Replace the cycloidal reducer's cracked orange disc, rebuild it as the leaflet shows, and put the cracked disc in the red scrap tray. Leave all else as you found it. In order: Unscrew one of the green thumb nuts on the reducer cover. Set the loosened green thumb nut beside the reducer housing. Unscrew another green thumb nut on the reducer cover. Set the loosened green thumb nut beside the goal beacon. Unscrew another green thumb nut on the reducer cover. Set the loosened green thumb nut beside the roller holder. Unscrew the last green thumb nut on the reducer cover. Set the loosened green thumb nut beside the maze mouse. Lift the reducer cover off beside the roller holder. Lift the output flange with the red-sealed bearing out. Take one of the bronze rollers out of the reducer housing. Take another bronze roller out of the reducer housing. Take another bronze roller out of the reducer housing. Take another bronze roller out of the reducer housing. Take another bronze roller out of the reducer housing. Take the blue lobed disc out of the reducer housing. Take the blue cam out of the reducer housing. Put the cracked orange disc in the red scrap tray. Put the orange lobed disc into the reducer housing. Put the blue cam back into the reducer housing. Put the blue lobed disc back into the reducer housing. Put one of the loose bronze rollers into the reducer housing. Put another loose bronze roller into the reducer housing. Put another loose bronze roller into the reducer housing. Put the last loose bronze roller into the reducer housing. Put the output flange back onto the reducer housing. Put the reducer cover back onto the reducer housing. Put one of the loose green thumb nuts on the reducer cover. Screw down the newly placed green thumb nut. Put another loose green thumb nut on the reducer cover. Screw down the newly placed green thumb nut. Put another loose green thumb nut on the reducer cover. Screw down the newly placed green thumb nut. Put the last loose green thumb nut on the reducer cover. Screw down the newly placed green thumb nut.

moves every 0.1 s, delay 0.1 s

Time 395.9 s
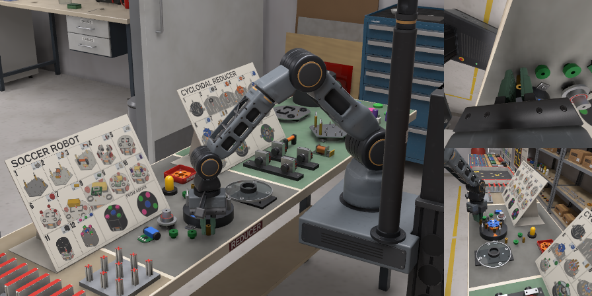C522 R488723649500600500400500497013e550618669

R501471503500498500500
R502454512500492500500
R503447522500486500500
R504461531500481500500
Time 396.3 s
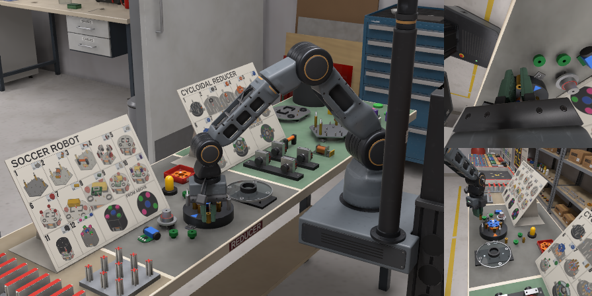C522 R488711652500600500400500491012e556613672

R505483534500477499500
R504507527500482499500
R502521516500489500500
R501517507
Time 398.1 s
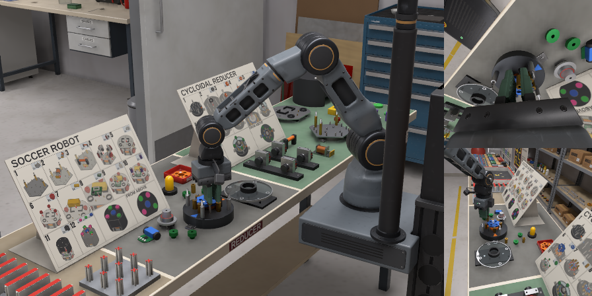C522 R490708666500600500409500460012e559610678

hold
hold
R500506500
R500512500
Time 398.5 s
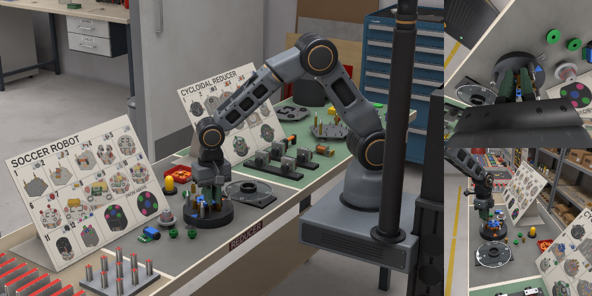C522 R490709666500600500409500460012e559610678

R500515500
R499514500
R500508500
hold
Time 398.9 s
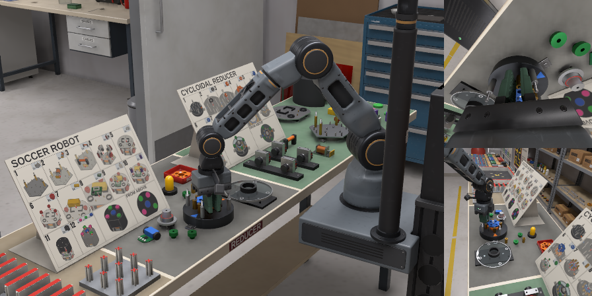C522 R490715666500600500409500460013e556612677

R500501500
hold
R500501500500500500505
hold
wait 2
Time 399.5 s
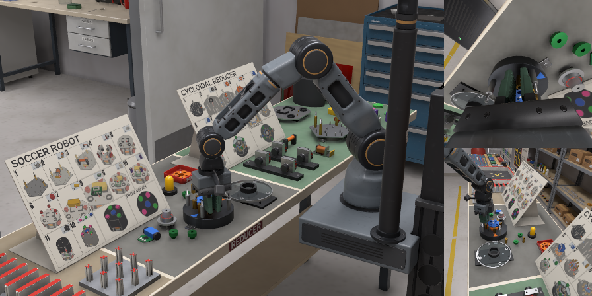C522 R490715666500600500408500460017e556612677

R500498500
R500490500
R500482500
R500477500
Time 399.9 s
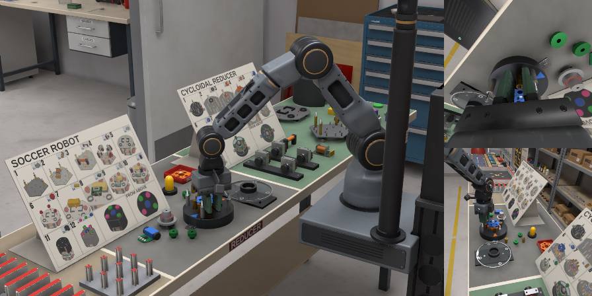C522 R490714666500600500408500460018e556612677

R499476501500501500500
R497474508500508499500
R495473516500518499500
R490481529500532500500
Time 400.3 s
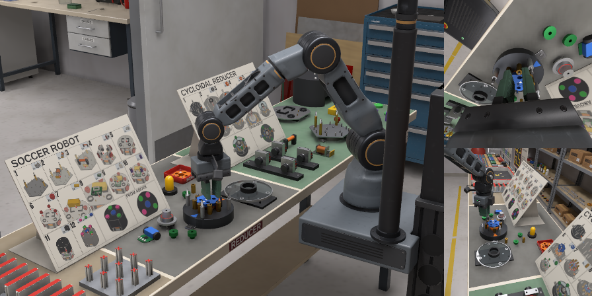C522 R490703667500600500407500464018e561608679

R485490540501544500500
R483499545501550500500
R483504545500552500500
R484508546500553500500
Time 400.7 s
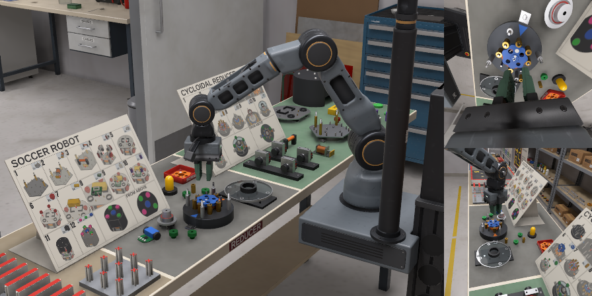C522 R484698683500600500403500524018e560609684

R483511548501553500500
R483514547501553500500
R483518546501553500500
R484526544501550500500
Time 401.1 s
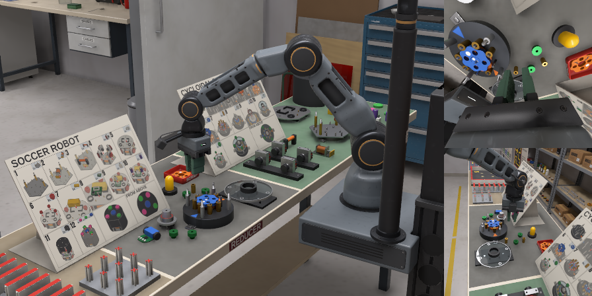C522 R477702703500600500449500586018e552615692

R486531538501543500500
R491531525501528501500
R495526513500514501500
R498514503500505501500
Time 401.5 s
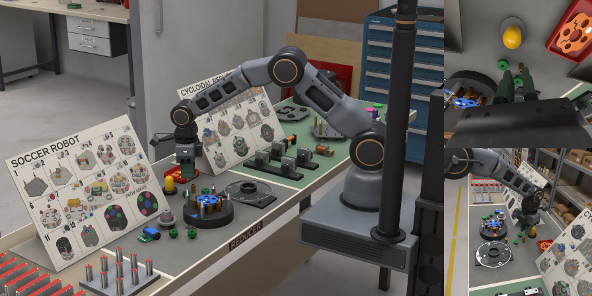C522 R471715720501600500510500600018e543625700

R500505500
hold
R500500500
hold
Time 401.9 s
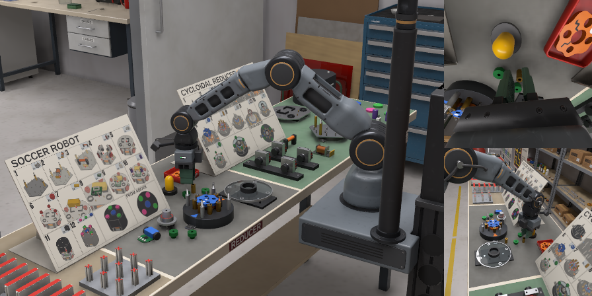C522 R471718720500600500514500599018e542626701

hold
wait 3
R500508500
R500515500
R500511500
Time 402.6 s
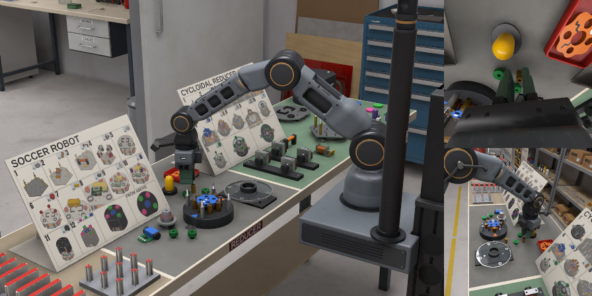C522 R470720721500600500514500599018e541627701

R500503500500500500492
hold
hold
hold
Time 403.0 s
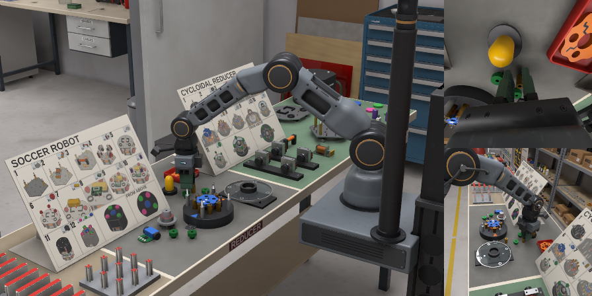C522 R470723721500600500514500599018e540628701

hold
hold
R501498500
R501487498500503500500
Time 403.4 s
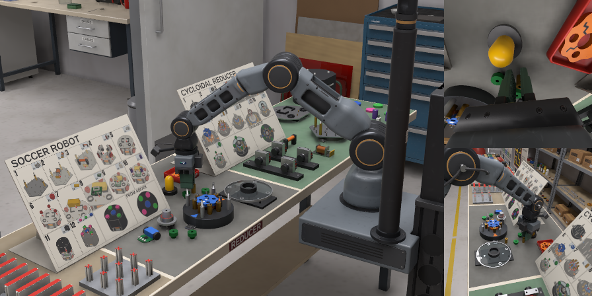C522 R470723721500600500514500599012e540628701

R503474493500508500500
R511465476500523500500
R519464459501540500500
R524473449501550499500
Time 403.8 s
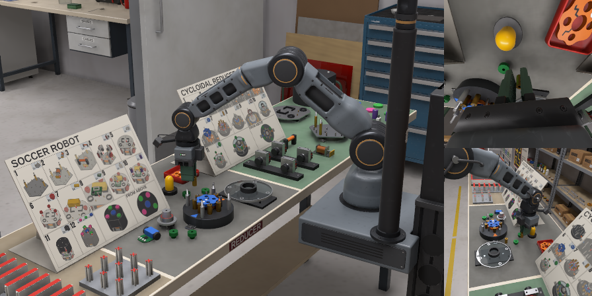C522 R473713716500600500531500595012e545622698

R525485449500552499500
R519496461500540500500
R512502476500525500500
R506503488499513499500
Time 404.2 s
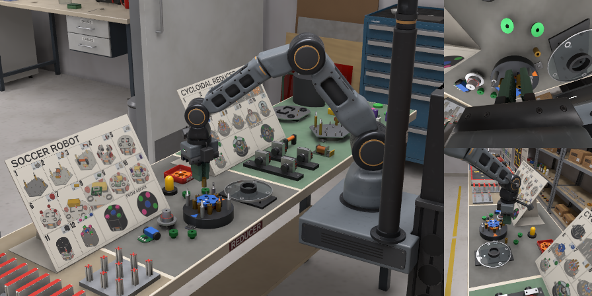C522 R482705696499600501585500553012e555612689

hold
hold
hold
hold
hold
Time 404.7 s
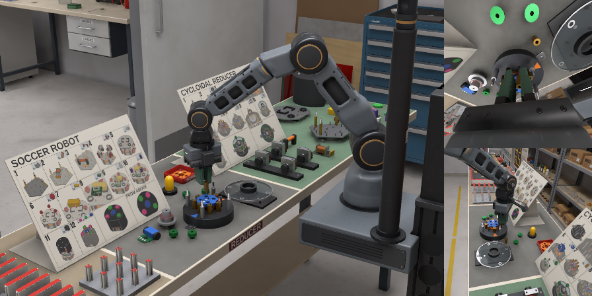C522 R484706693500600500590500543012e556612688

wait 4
R500502501
R500506501
R500509500
R500507500
hold
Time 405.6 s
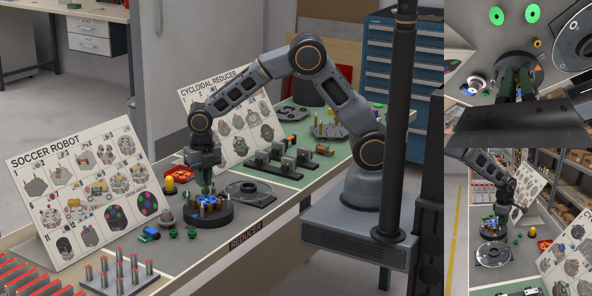C522 R484708693500600500590500543012e555612688

hold
hold
R500506500
R500512500
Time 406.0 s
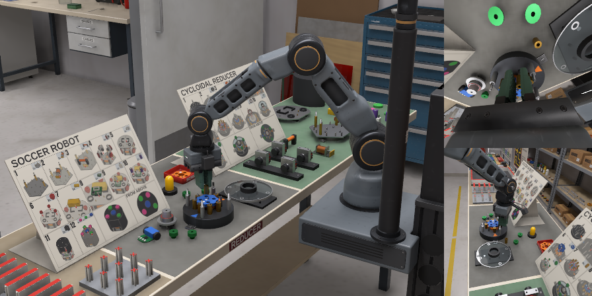C522 R484709693500600500590500543012e554613688

R500515500
R500513500
R500508500
R500503500
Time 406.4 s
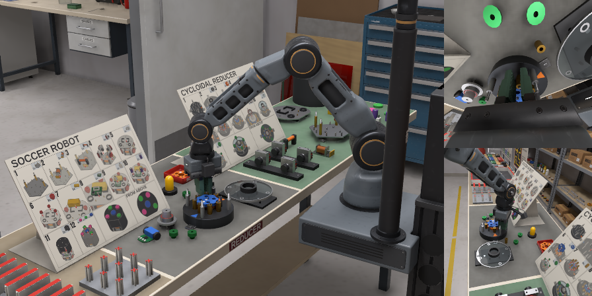C522 R484715693500600500590500543012e552615688

hold
hold
R500501500500500500505
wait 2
R500501500
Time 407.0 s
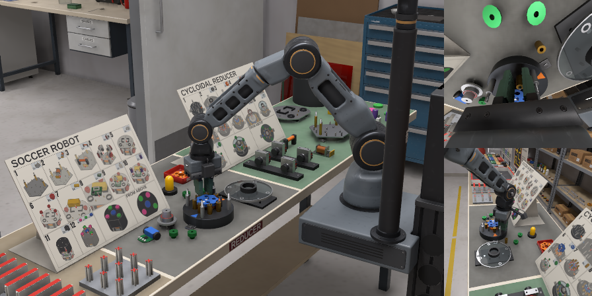C522 R484715693500600500590500543017e552615688

R500495500
R500485500
R500476500
R500473500
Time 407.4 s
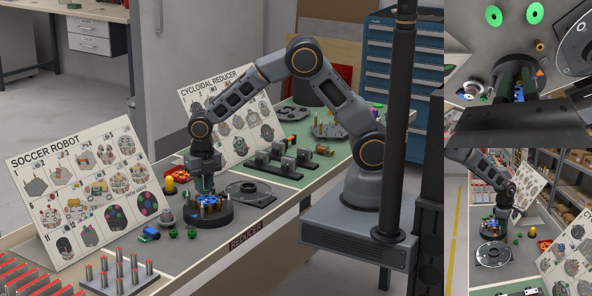C522 R484711693500600500590500543017e553614688

R501472504500491500500
R502471510500475500500
R503480516500459500500
R504497519500449500500
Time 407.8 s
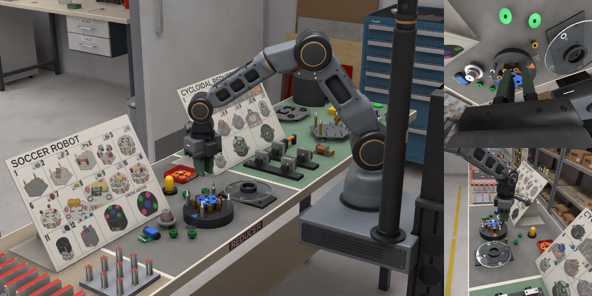C522 R484699696500600500576500565017e559610688

R504518520500446500500
R504537520500448500500
R503544514500460499500
R502539508500478500500
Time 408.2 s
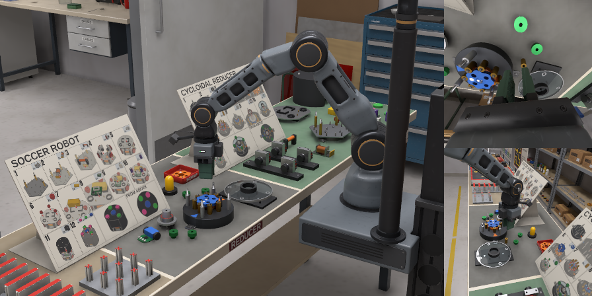C522 R486709704500600500510500600017e557611692

R502525503500492500500
R501510501500498500500
hold
hold
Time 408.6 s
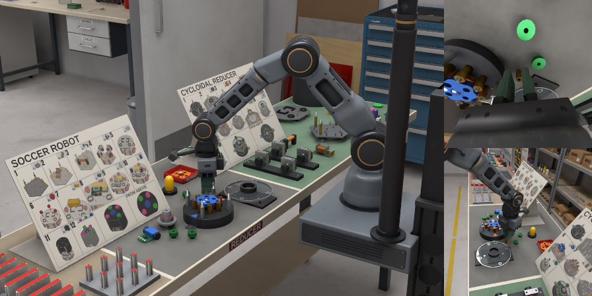C522 R486718705500600500497500600017e552615693

hold
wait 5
R500508500
R500515499
R499512499
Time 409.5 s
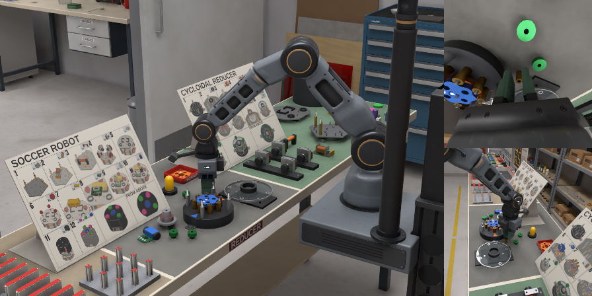C522 R486721705500600500497500600017e551616694

R500504500500500500493
hold
hold
hold
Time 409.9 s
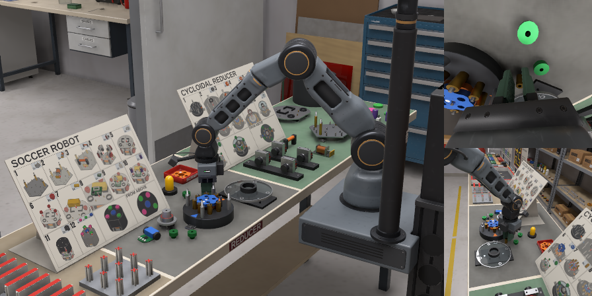C522 R486723705500600500497500600017e550617694

hold
hold
R500498500
R500488500
R500475499500503501500
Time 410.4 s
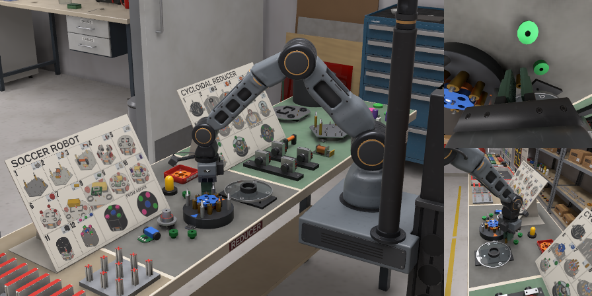C522 R486722705500600500497500600012e550617694

R503460495500515501500
R506451491500529500500
R508458488500542499500
R509472485500551499500
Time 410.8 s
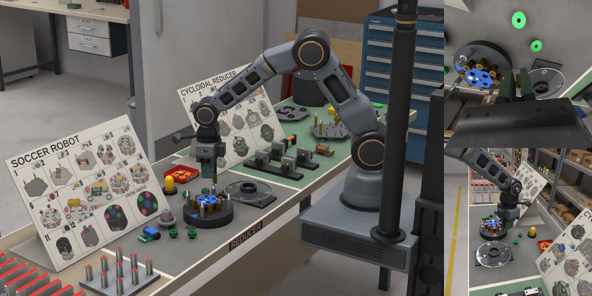C522 R488704702499600500527500596012e558610692

R510486484500555499500
R510495484501556500500
R510500484501556500500
R510501483500557500500
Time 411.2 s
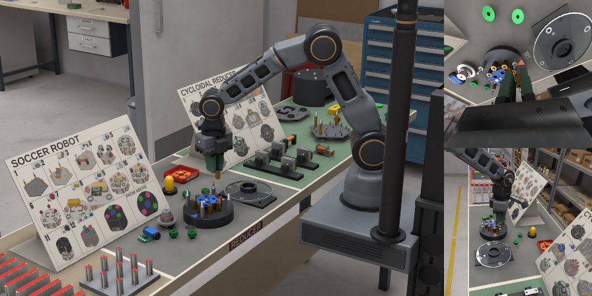C522 R492699695500600501589500545012e565606688

R510500484500556500500
R510501484500555500500
R510504484500556500500
R510508485500553500500
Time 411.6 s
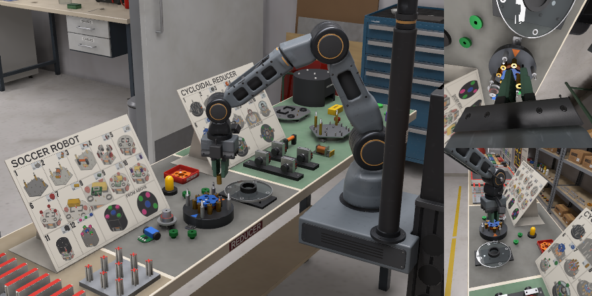C522 R497699688500600500593500463012e568604686

R508515488500542500500
R505520492500529500500
R503514496500515500500
hold
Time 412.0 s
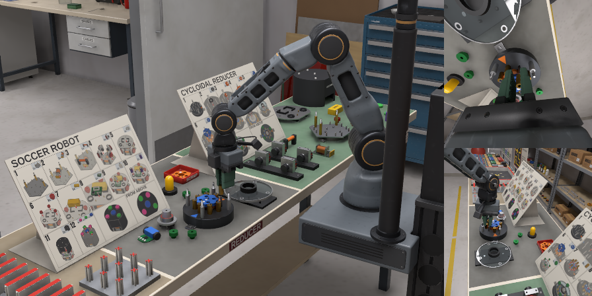C522 R500706683500600500559500419012e568605684

hold
R500500500500500500500
hold
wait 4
R500505500
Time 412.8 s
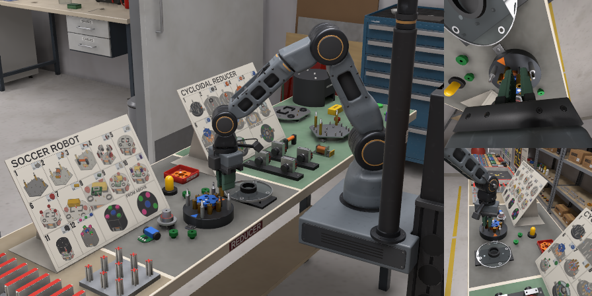C522 R500706683500600500557500418012e568605684

R500509501
R500507501
R500503500
hold
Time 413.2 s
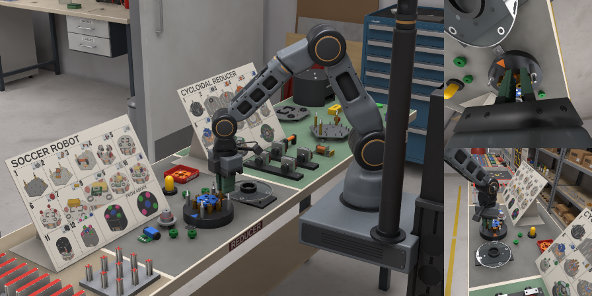C522 R500709683500600500557500418012e566606684

hold
R500506500
R500512500
R500515500
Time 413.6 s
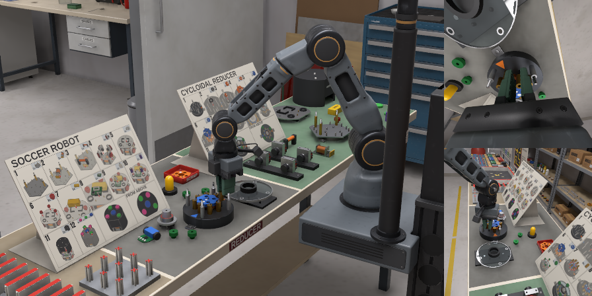C522 R500711683500600500557500418012e565606684

R500514500
R500508500
hold
hold
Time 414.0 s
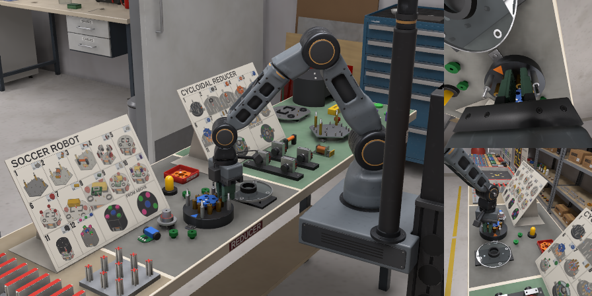C522 R500715683500600500557500418013e562608684

R500501500500501500505
hold
hold
hold
hold
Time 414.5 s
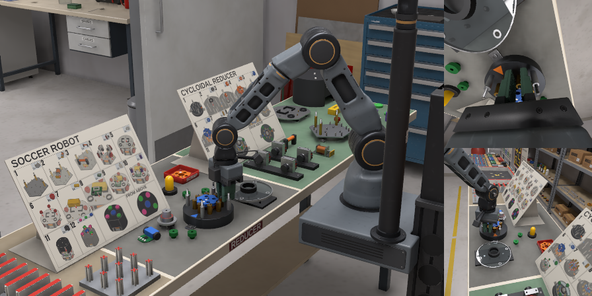C522 R500715683500600500557500418017e562608684

hold
R500495500
R500486500
R500478500
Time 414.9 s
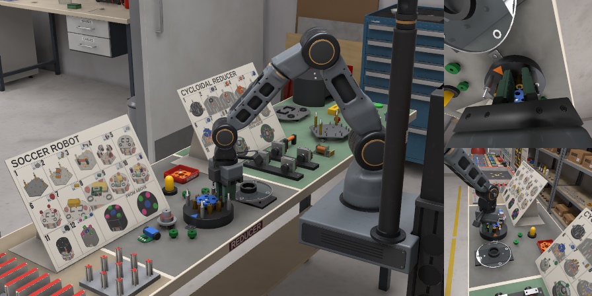C522 R500715683500600500557500418018e563607684

R500474501
R496473499500496499517
R488471495500491499500
R475477489500483500500
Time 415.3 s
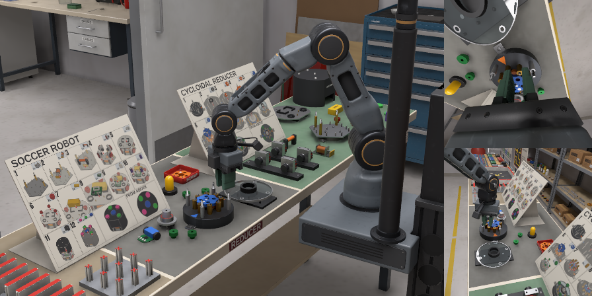C522 R499704683500600500559500419018e568605684

R462490484500474500500
R451502480500466500500
R444509478500462500500
R444516477499461500500
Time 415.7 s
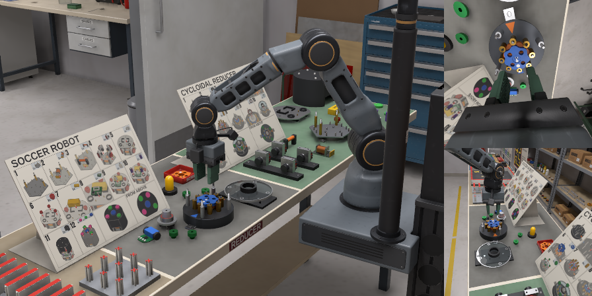C522 R483698677500600500584500446035e559610682

R448524478499463500500
R458529483499471501500
R475529490500483501500
R489521496500492501500
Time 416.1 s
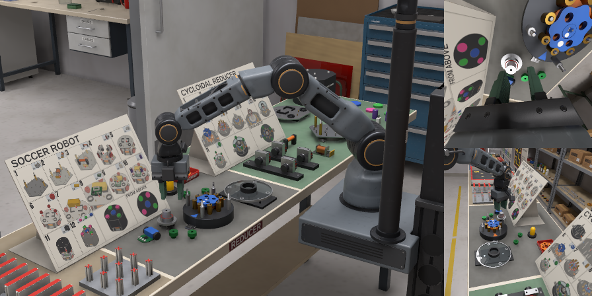C522 R462708668501600500600499496035e540627677

R497510498
R500502500
hold
hold
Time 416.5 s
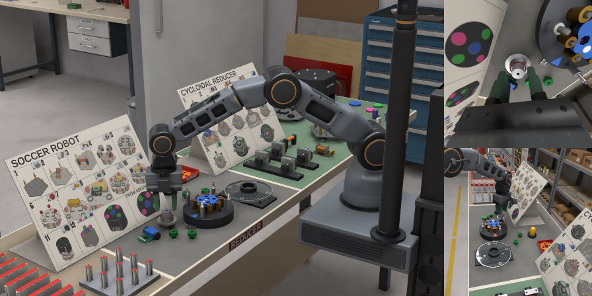C522 R459713666500600500600500503035e537631676

hold
hold
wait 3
R500505500
R500510500
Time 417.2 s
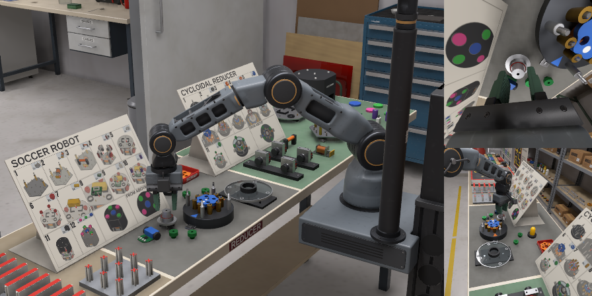C522 R459713666500600500600500503035e537631677

R500514500
R500513500
R500509500
R500503500500500500483
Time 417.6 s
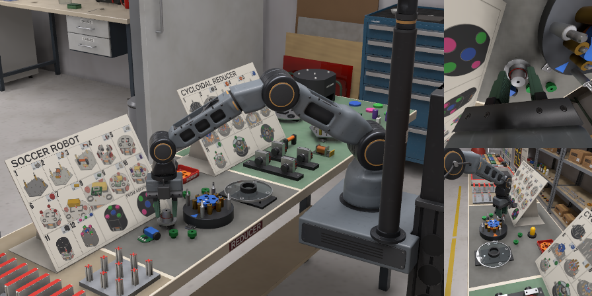C522 R459719666500600500600500503035e535633676

hold
hold
hold
hold
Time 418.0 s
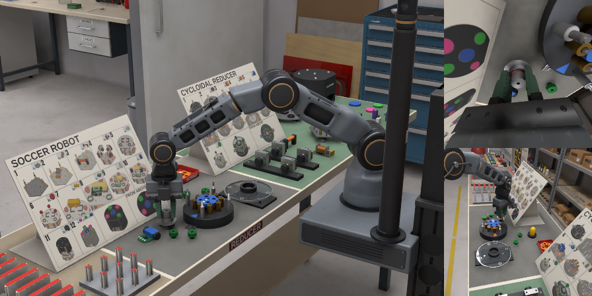C522 R459719666500600500600500503024e535633676

hold
R500498500
R501488500
R503475501
R511461505500498500500
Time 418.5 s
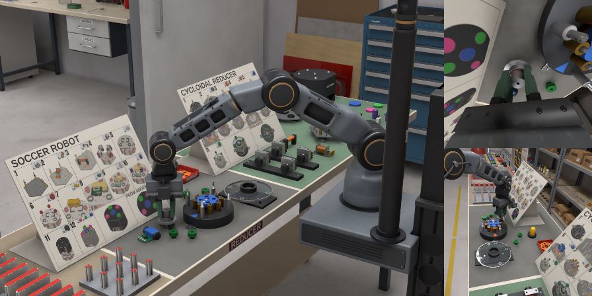C522 R459717666500600500600500503023e536632676

R521454511500497500500
R535457517500496500500
R546468521500494499500
R549485523500494499500
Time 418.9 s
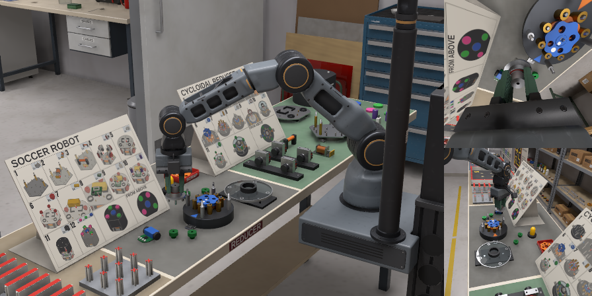C522 R468700671499600500600501507023e547619679

R545502521500495499500
R530514514500496499500
R514518506
R504514502
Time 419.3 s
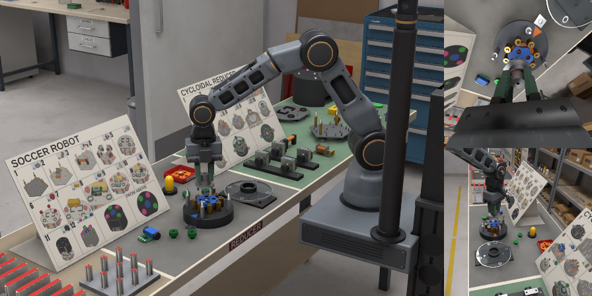C522 R486698679500600500599500515023e561608683

hold
hold
hold
hold
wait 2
